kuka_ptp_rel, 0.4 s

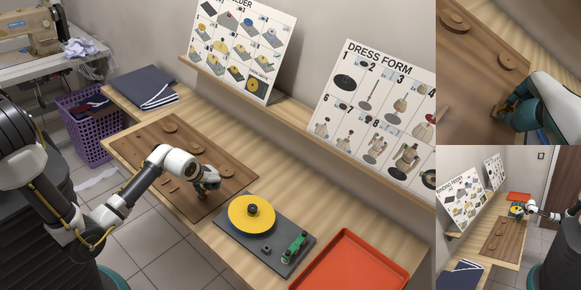R joints 5 12 105 7 -73 9, 468 -301 50, 0 0 -100, 99 -10 0, 0, tips 15 37 124, 16 56 126, 6 43 74, -10 40 66, -21 39 59. Torso joints 435. Base. Camera -122 -783 919, 60 45 -66, 65 -76 8

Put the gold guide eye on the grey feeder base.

PTP_REL {A1 0.29, A2 0.05, A3 1.09, A4 0.02, A5 -1.36, A6 0.12}
SET_thumb({thumb_x 0.3, thumb_y -0.9, thumb_z 0.1})
SET_index({index_x 0.2, index_y 2.5, index_z 0.3})
SET_middle({middle_x 0.0, middle_y 0.1, middle_z -3.7})
SET_ring({ring_x 0.0, ring_y 0.0, ring_z -2.7})
SET_little({little_x 0.2, little_y 0.0, little_z -1.4})
